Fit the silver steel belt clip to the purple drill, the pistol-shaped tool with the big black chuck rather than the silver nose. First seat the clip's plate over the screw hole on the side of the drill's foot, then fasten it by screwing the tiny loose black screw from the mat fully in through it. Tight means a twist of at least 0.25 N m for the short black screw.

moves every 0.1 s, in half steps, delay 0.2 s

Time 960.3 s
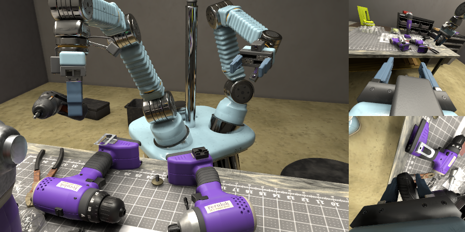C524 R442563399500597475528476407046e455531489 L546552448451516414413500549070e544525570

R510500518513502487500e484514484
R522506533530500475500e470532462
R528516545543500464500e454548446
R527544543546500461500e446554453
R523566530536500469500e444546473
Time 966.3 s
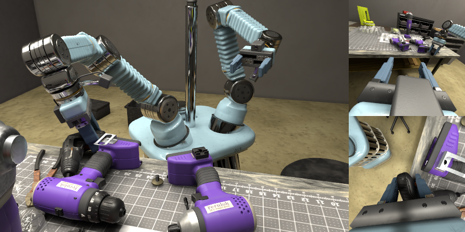C524 R451585404531594512523505403046e439546475 L546552448451516414413500549070e544525570

hold
hold
hold
hold
hold
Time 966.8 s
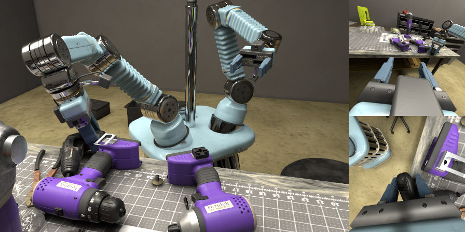C524 R451585404531594512523505403046e439546475 L546552448451516414413500549070e544525570

hold
hold
hold
hold
hold
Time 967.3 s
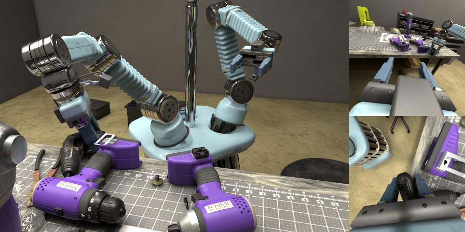C524 R451585404531594512523505403046e439546475 L546552448451516414413500549070e544525570

hold
hold
hold
hold
hold
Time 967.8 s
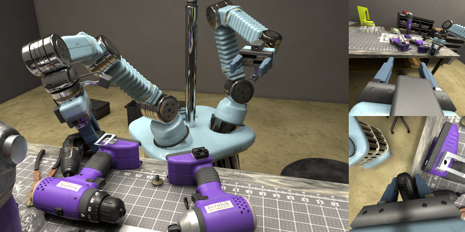C524 R451585404531594512523505403046e439546475 L546552448451516414413500549070e544525570

hold
hold
hold
hold
hold
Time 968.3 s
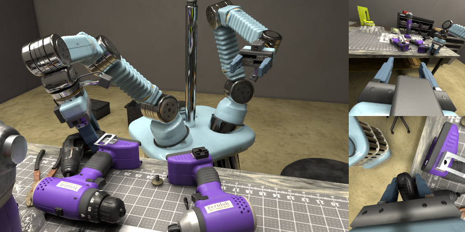C524 R451585404531594512523505403046e439546475 L546552448451516414413500549070e544525570

hold
hold
hold
hold
hold
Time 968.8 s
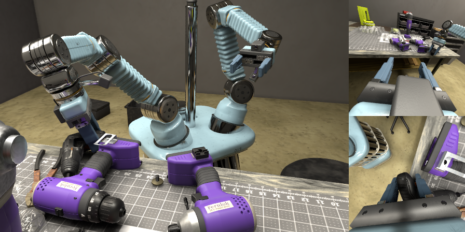C524 R451585404531594512523505403046e439546475 L546552448451516414413500550070e544525570

hold
hold
hold
hold
hold
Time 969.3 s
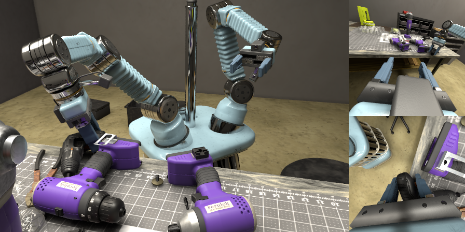C524 R451585404531594512523505403046e439546475 L546552448451516414413500549070e544525570

hold
hold
hold
hold
hold
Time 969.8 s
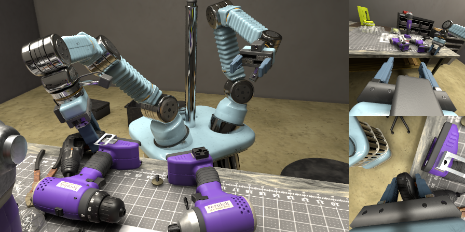C524 R451585404531594512523505403046e439546475 L546552448451516414413500549070e544525570

hold
hold
hold
hold
hold
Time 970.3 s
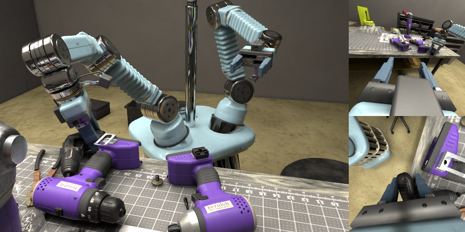C524 R451585404531594512523505403046e439546475 L546552448451516414413500549070e544525570

R501498502
R501502502498500501518
hold
R501498502500500500500
hold
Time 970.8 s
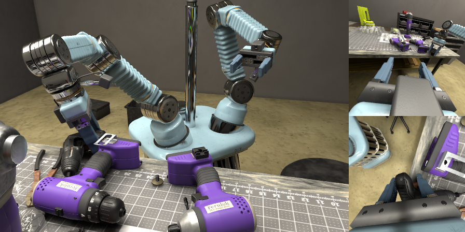C524 R451585404531594512523505403060e439546475 L546552448451516414413500550070e544525570

hold
hold
hold
hold
R499494503
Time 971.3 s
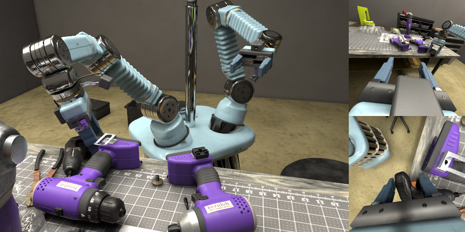C524 R451586404531594512523505403064e439546475 L546552448451516414413500550070e544525570

R496484499496500501500
R491470499494500502500
R486446496489500504500
R482428498483500506500
R482420508479500505500e506480525
R489426525479500505500e503470546
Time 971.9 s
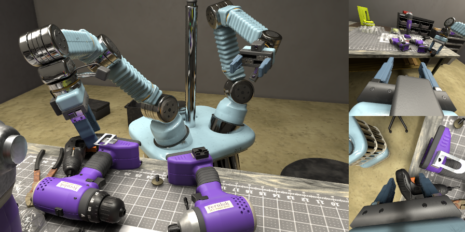C524 R449579403530595507523500403064e440545475 L546552448451516414413500550070e544525570

R495442529483500506500e502472548
R500460523487500505500e503478539
R500480513e500490519
hold
hold
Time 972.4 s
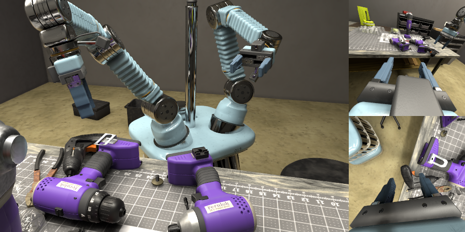C524 R447565407526596493523487404064e441539484 L546552448451516414413500550070e544525570

R501496504
hold
hold
hold
hold
hold
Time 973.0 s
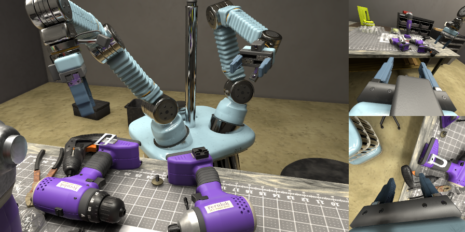C524 R447565407526596493523487404064e441539485 L546552448451516414413500550070e544525570

hold
hold
hold
hold
R501496502
